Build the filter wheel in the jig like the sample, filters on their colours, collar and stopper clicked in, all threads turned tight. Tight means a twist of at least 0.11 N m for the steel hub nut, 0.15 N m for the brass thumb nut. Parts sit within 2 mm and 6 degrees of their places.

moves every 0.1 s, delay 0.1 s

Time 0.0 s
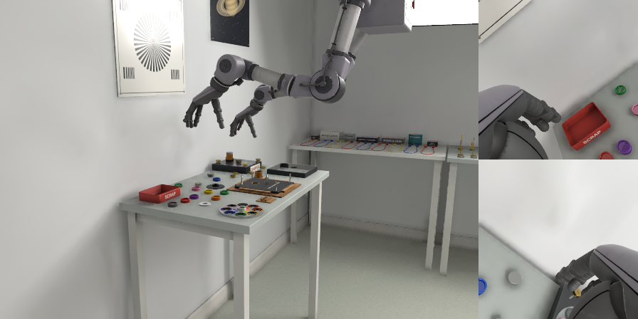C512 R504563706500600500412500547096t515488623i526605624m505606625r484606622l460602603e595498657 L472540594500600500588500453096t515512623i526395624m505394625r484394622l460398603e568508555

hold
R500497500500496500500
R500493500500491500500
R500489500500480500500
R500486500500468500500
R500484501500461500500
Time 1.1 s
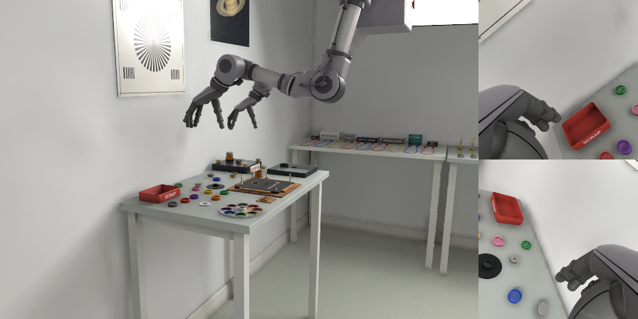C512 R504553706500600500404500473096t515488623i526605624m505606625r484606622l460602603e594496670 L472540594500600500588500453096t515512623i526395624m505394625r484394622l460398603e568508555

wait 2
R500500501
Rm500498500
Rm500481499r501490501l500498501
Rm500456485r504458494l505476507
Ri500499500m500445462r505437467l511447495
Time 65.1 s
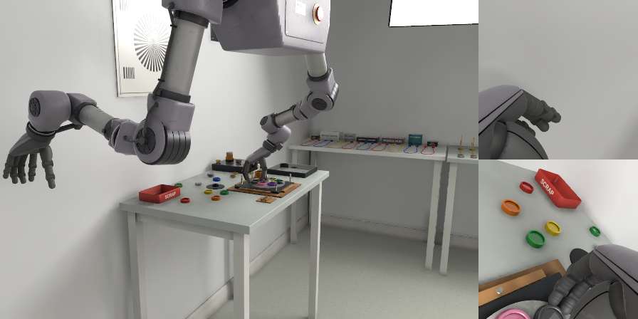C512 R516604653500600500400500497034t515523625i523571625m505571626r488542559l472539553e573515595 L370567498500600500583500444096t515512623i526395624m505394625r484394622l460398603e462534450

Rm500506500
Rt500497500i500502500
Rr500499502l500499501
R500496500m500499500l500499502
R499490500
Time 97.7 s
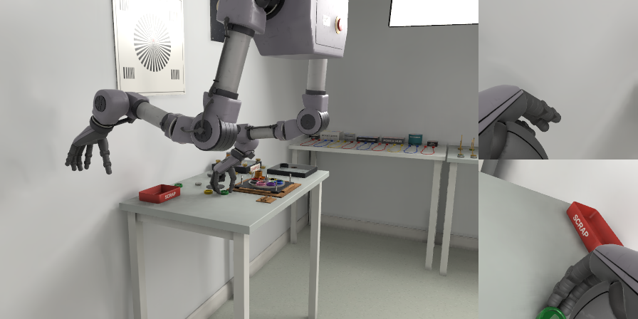C512 R485610634500600500404500471031t515523625i522569626m505569626r489540566l473538559e564537593 L393567538500600500584500446096t515512623i526395624m505394625r484394622l460398603e485534492

R500496500i500497499r500500497l500500497
R500490500t500508498i500496499r500500497
R501481501
R503470502r500500497l500500498
R513466507500501500500
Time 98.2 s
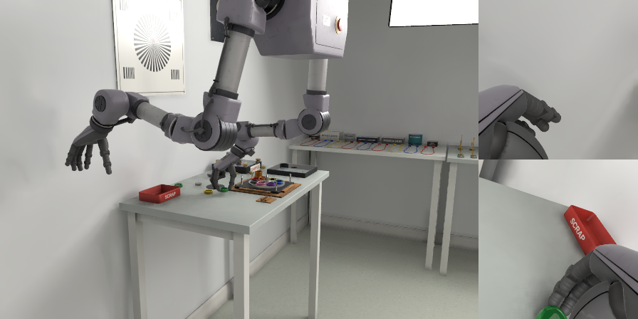C512 R485606634500600500404500471030t515524625i522569625m505570626r489540561l473538556e566537592 L393567538500600500584500446096t515512623i526395624m505394625r484394622l460398603e485534492

R529468514500502500500
R544475520m500495499r500501499l500501499
R552482524499502500500
R554489526499503500500
R556495527
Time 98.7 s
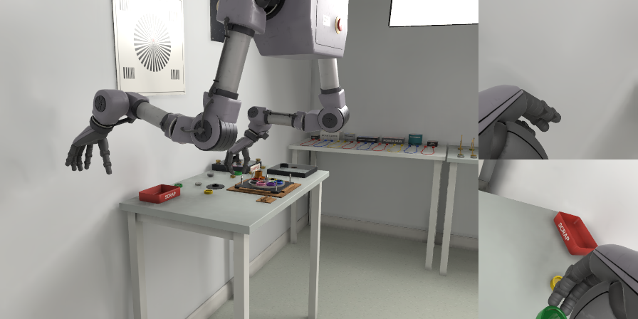C512 R501591641500600501404500473030t515524624i522569625m505569626r488541559l473539554e587533601 L393567538500600500584500446096t515512623i526395624m505394625r484394622l460398603e485534491

R556500527500502500500
R556504527500503500500
R552510525
R548517523500502500500
R538520518500502500500
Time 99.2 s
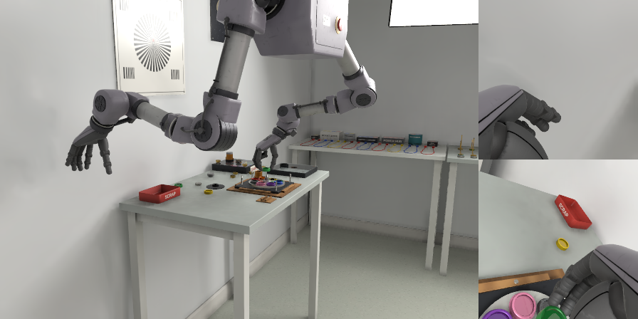C512 R530591655500600500403500478030t515524624i522569625m505569626r488541559l473539554e616511622 L393567538500600500584500446096t515512623i526395624m505394625r484394622l460398603e485534491

R523521510
R510517505
R502508502
R500502501
hold
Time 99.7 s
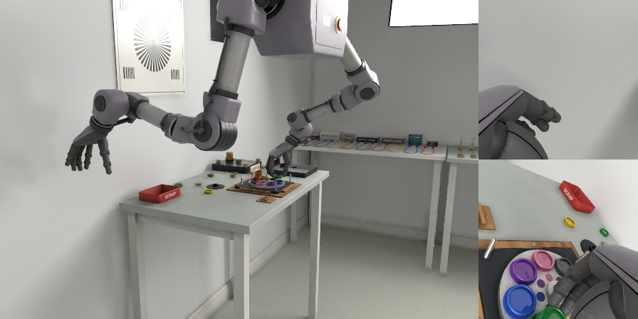C512 R542600660500600500402500479030t515524624i522569625m505569626r488541559l473539554e618508625 L393567537500600500584500446096t515512623i526395624m505394625r484394622l460398603e485534492

hold
hold
R501503499
R502506498t502508498r500501499l500501499
R502507498
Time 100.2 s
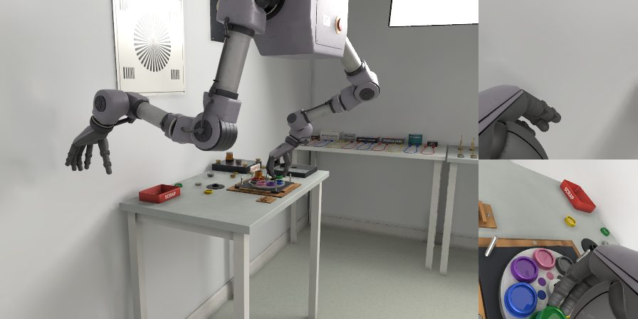C512 R542601660500600500402500479030t515524624i522569625m505569626r488541559l473539553e618508625 L393567538500600500584500446096t515512623i526395624m505394625r484394622l460398603e485534492

R501506499
R500505500
R500504500
hold
R500501500
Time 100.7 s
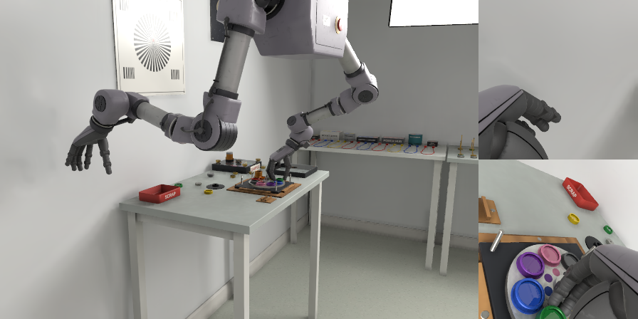C512 R542603660500600500402500479030t516524624i522569625m505569626r488542558l472540553e617510623 L393567538500600500584500446096t515512623i526395624m505394625r484394622l460398603e485534492

hold
R500501500t499508499
Rt500506499i500498500m500497499
Rt500502500i500499500m500499500
Rt501500500i500501500m500501500
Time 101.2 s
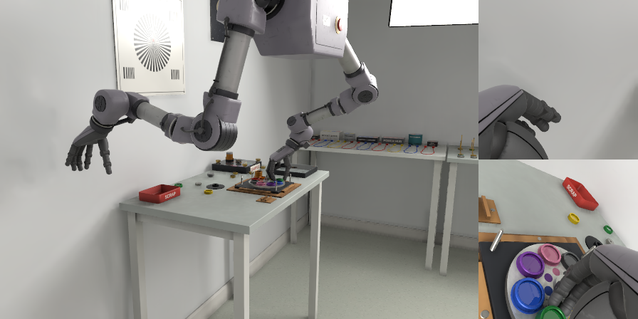C512 R542604660500600500402500479030t515524624i522569625m505569626r488542558l472540553e617510623 L393567538500600500584500446096t515512623i526395624m505394625r484394622l460398603e485534492

Rt501499500
Ri500501500m500501500
Rt500499500i500501500m500501500
Rt500497500i500503500m500504500
Rt500496500i500504500m500505500
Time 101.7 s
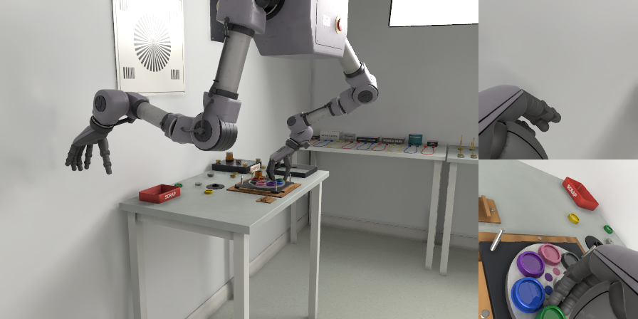C512 R542604660500600500402500479035t516522625i523571625m505571626r488542558l472540553e616510623 L393567538500600500584500446096t515512623i526395624m505394625r484394622l460398603e485534492

Rt500497500m500505500
Rt500499500i500501500m500504500
R499498500
R498488500
R495478499
